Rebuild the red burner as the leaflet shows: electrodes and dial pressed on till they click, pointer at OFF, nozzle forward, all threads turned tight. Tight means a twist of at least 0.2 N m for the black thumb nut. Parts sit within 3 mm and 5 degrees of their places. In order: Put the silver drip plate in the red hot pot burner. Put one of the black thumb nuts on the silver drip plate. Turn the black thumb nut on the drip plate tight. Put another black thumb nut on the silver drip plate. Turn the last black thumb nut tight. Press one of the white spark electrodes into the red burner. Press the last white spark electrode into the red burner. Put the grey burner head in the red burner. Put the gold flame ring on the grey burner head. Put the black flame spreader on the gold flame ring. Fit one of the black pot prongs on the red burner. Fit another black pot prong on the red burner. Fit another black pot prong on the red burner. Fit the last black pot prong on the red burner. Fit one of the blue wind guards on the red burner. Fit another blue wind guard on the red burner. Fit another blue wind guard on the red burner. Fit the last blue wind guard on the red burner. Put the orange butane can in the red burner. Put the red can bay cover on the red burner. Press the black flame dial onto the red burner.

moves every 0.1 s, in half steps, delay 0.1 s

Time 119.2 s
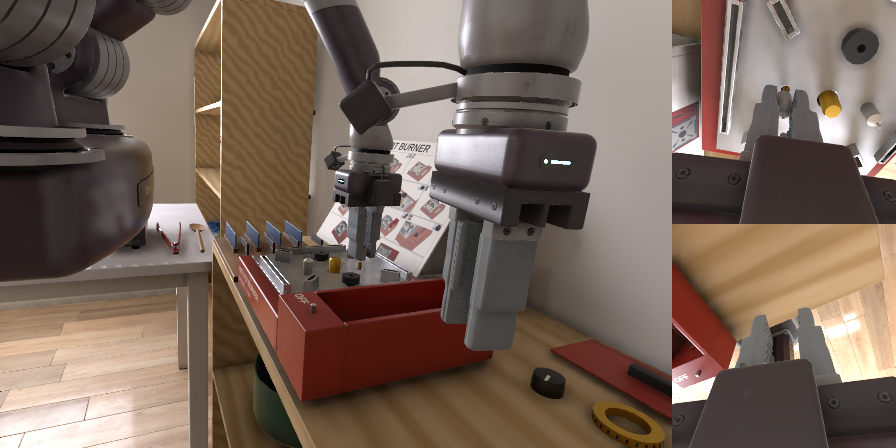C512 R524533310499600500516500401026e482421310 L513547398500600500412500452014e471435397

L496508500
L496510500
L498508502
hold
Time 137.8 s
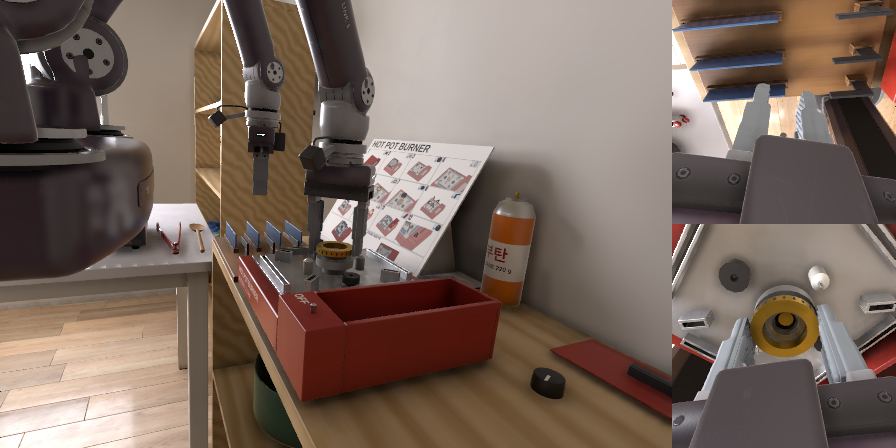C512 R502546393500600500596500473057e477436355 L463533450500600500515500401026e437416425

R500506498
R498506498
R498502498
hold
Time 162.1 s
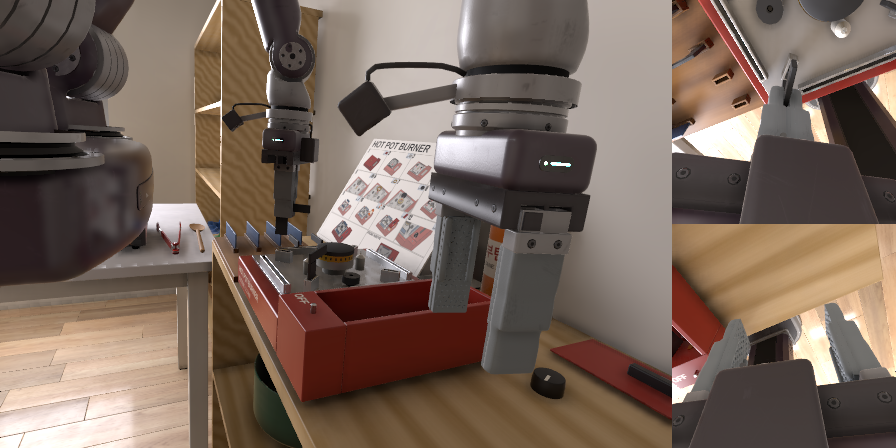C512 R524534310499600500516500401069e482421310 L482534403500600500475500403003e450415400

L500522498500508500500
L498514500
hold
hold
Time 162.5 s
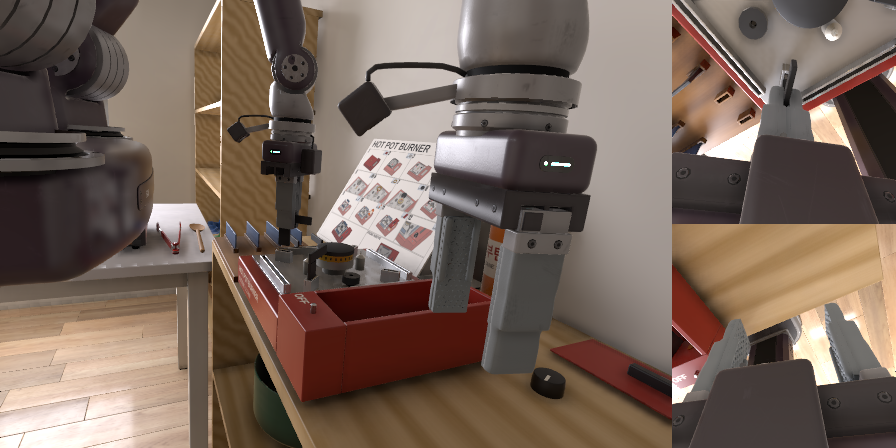C512 R524534310499600500516500401069e482421310 L483538402500600500464500407003e454418399

hold
L498504498
L500508496
L500506498
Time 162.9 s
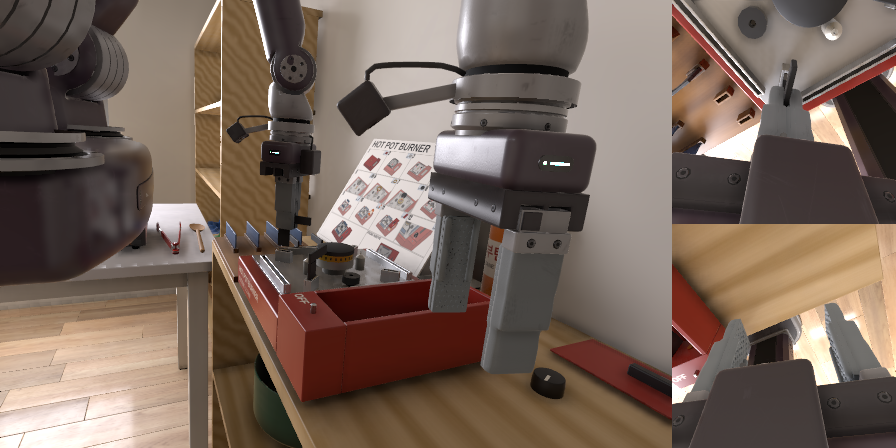C512 R524534310499600500516500401069e482421310 L483539401500600500464500407003e454418399

L500504500498500498500
L500504500
L498504500500500500500
L498504500
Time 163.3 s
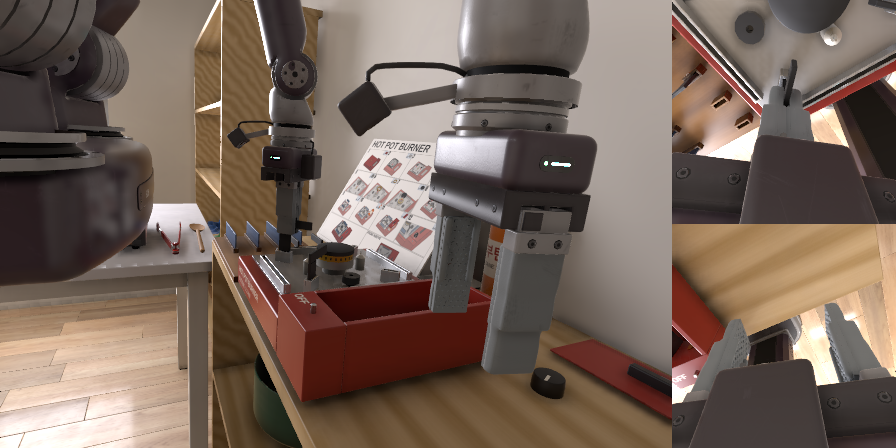C512 R524534310499600500516500401069e482421310 L483540401501600499464499407003e456419399

L498504500
hold
hold
hold
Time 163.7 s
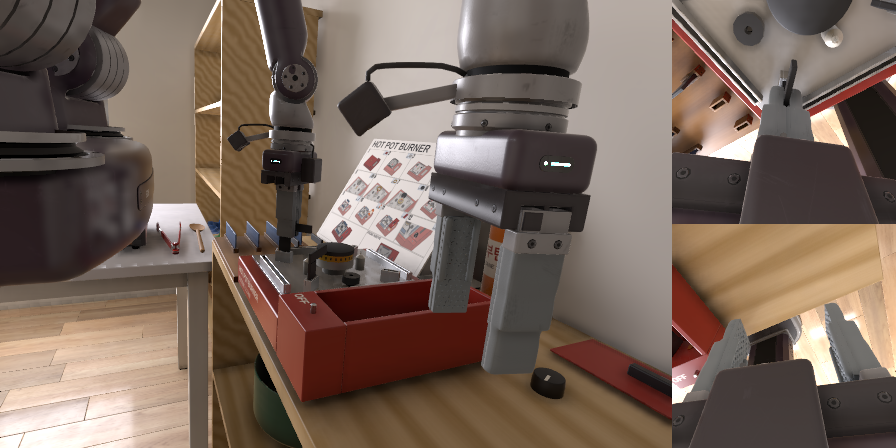C512 R524534310499600500516500401069e482421310 L483541401500600499464500407003e457420399

L498506500
L498512500
L498514500500500502500
L498512500
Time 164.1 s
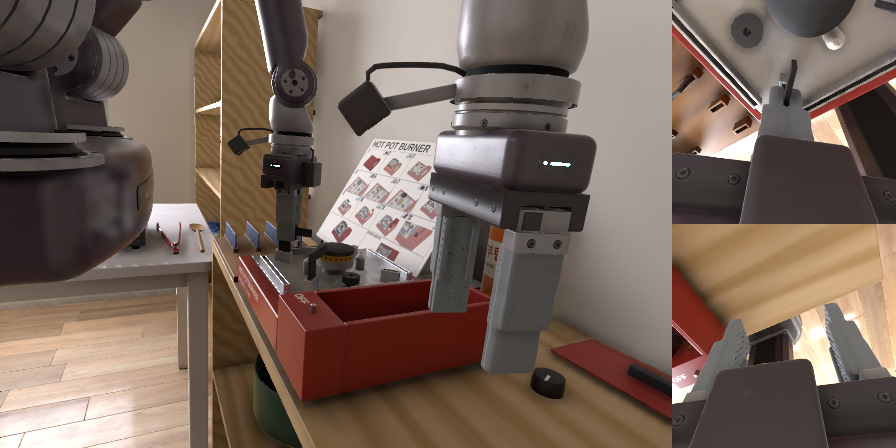C512 R524534310499600500516500401069e482421310 L483543401500600499464499407003e458421399

hold
L496500500502500500500
hold
hold
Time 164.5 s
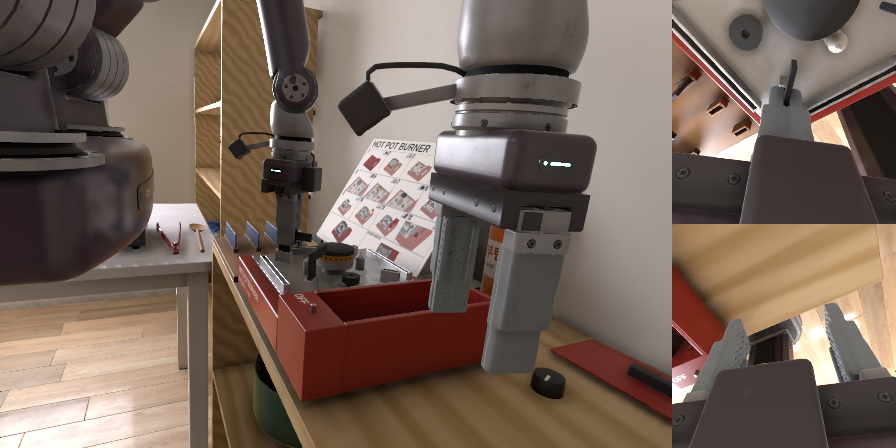C512 R524534310499600500516500401069e482421310 L483545401499600500464500407003e459422399

L498500502500500500512
hold
hold
L498498500
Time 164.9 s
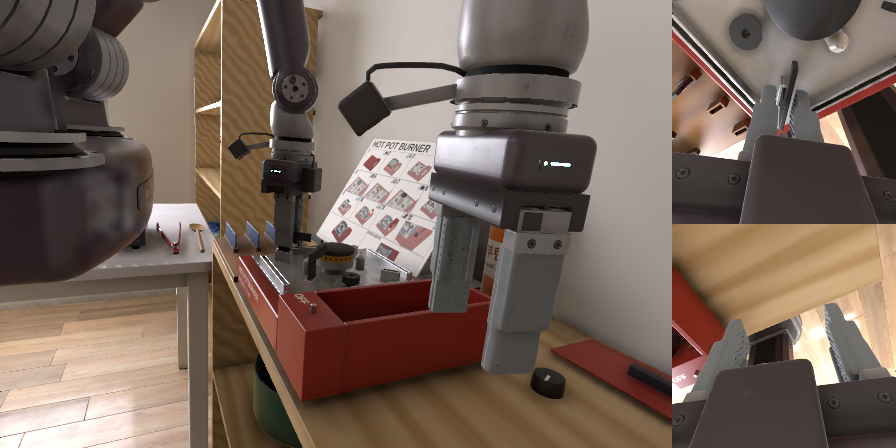C512 R524534310499600500516500401069e482421310 L483545401499600500464500407015e459422399

L498496500
L498486500
L498474500
L498460502500496500500
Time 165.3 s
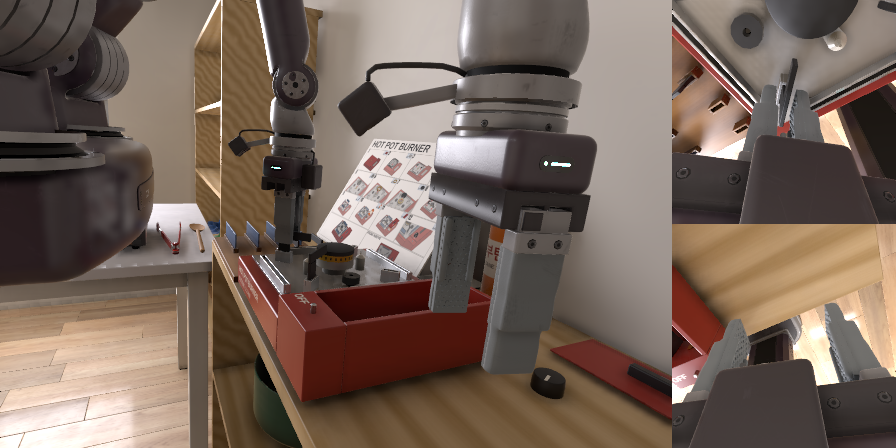C512 R524534310499600500516500401069e482421310 L483543401499600500464500407015e458422399

L500452506500488500500
L499466514500472500500
L499484522500454500500
L501498530500434500500
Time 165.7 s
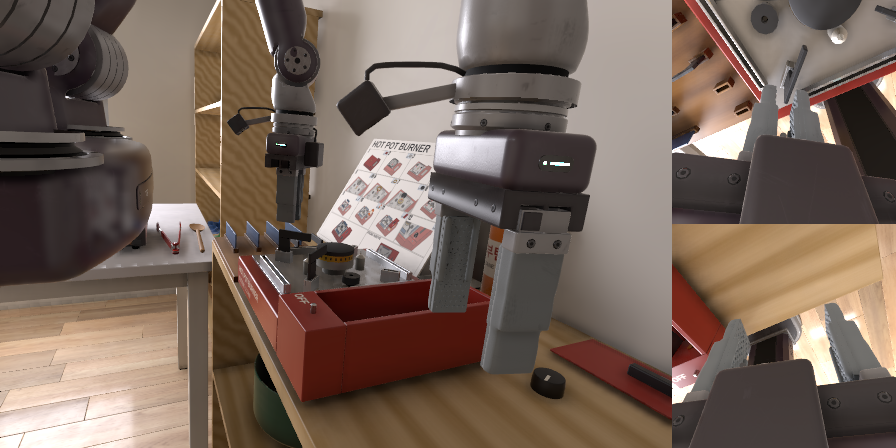C512 R524534310499600500516500401069e482421310 L483535403499600500479500402015e452416400

L500504536500420500503
L498506538500412500500
L498506540500410500500
L498508540502412500500
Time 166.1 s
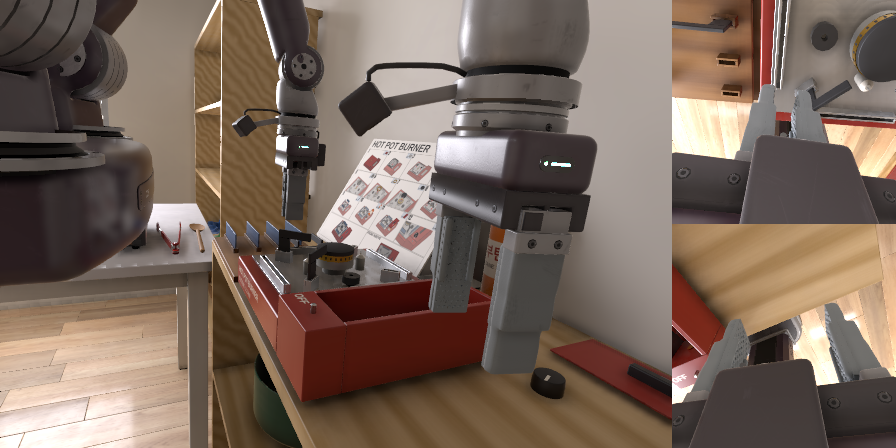C512 R524534310499600500516500401069e482421310 L484536411499600499540499408018e452417404

L498508540502412500500
L500508540500410500500
L500508540500410500503
L500506540502410500500
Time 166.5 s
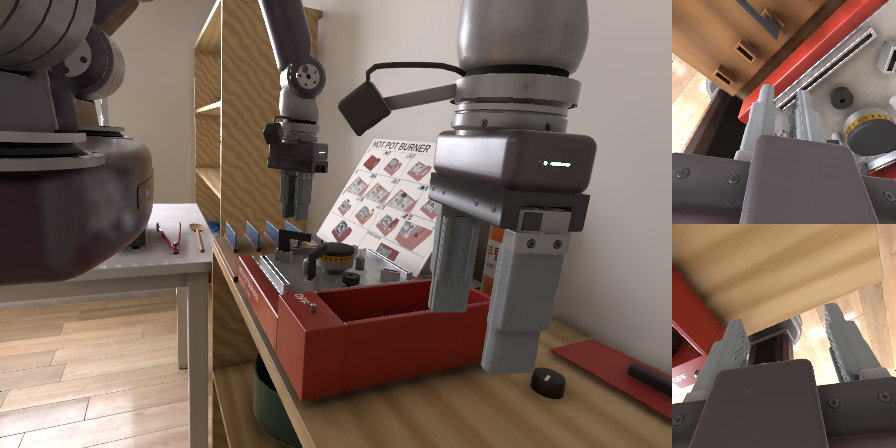C512 R524534310499600500516500401069e482421310 L484538420499600498589500454020e453419410

L498508538502414500500
L498512534502422500500
L499514530502432500500
L499522524502448500500
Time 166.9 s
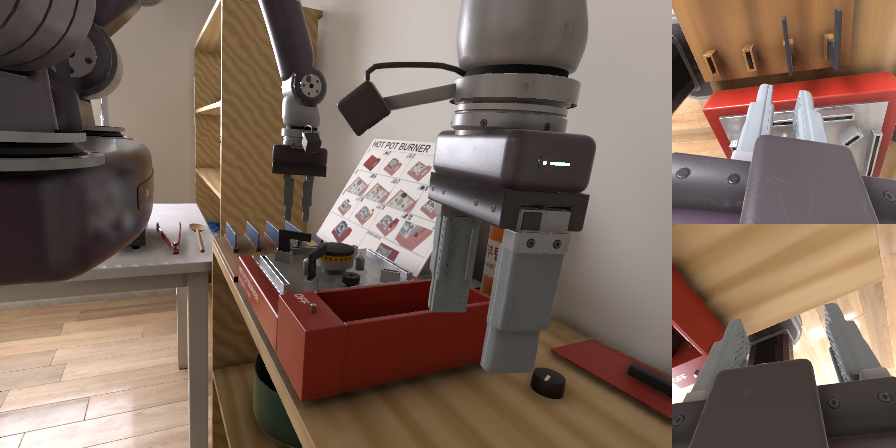C512 R524534310499600500516500401069e482421310 L484541428500600499599501516021e455422415

L499526518502462498500
L500528510500478498500
L498524504500490500500
L498514500
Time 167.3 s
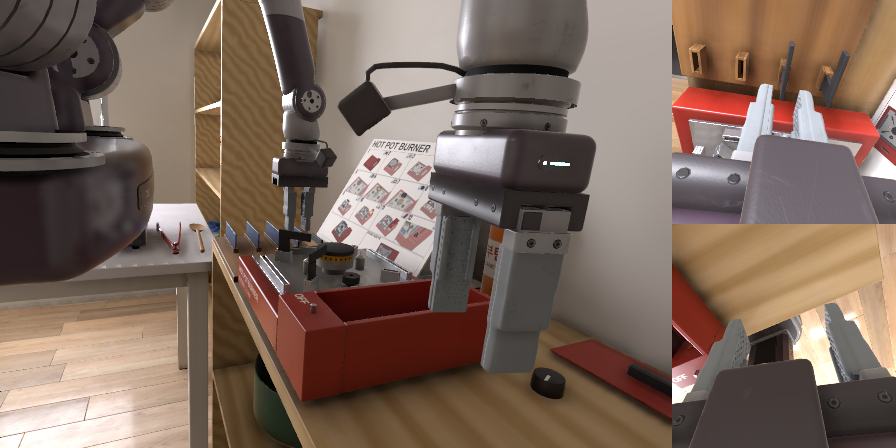C512 R524534310499600500516500401069e482421310 L485547431500600499592500540021e458426419

hold
hold
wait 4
L500498500
hold
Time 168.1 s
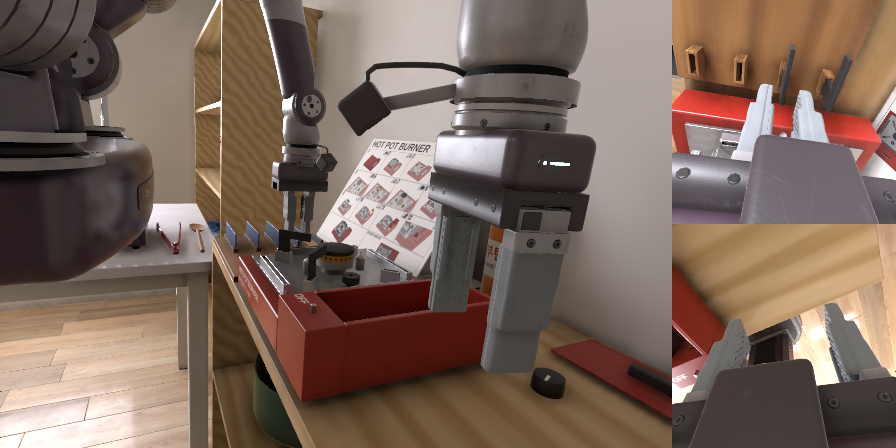C512 R524534310499600500516500401069e482421310 L485548431500600499592500540021e459427420

hold
hold
L496512500500498500500
L496526500500496500500
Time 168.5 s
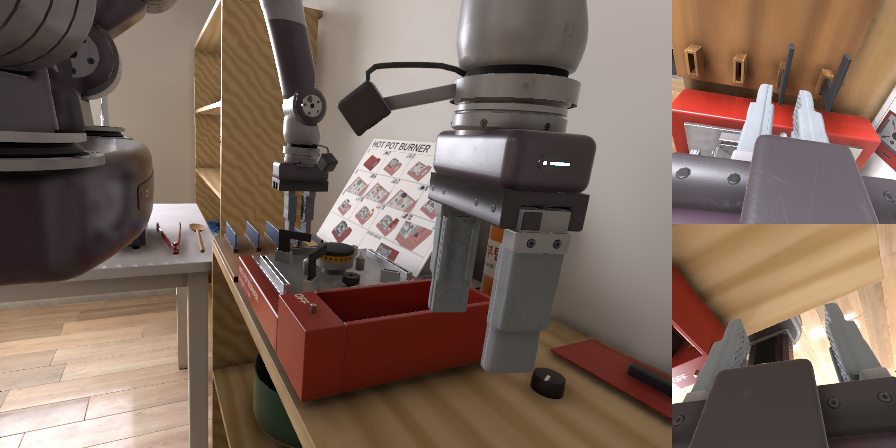C512 R524534310499600500516500401069e482421310 L485548431500600499591500540021e459427420

L498534500
L498534500
L498524498
L498512498502500498479
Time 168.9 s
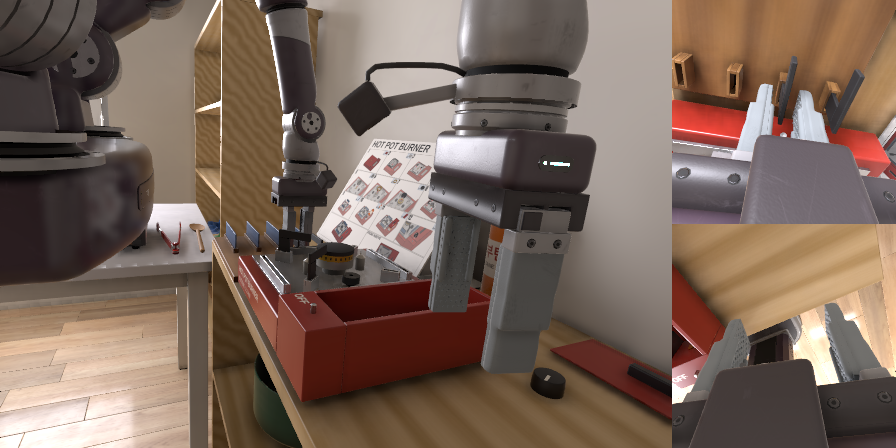C512 R524534310499600500516500401069e482421310 L485556431500600499591501542021e463433422

L498504500
L496500500500500500500
hold
L498498500
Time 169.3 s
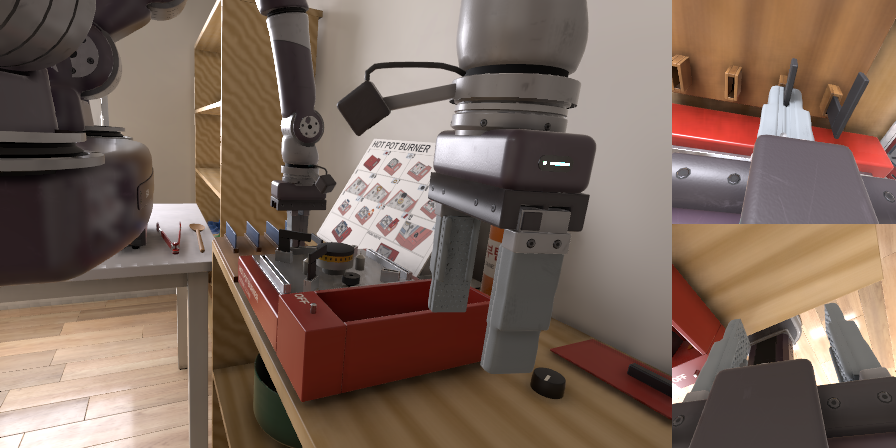C512 R524534310499600500516500401069e482421310 L485557431500600500591500542003e463434422

L498486500
L498472500
L498450498
L504430494500496500500
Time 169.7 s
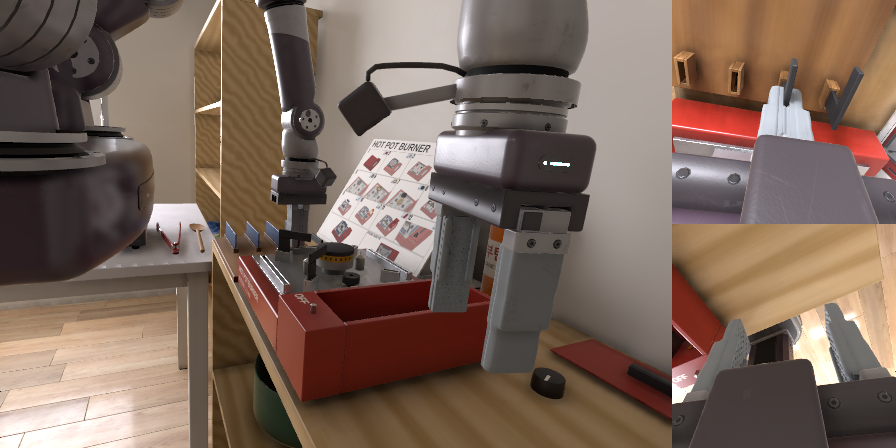C512 R524534310499600500516500401069e482421310 L485553431500600500591500542003e462432421

L515424481500490500500
L530432463500482500500
L551448442500472500500
L566466423498462500500
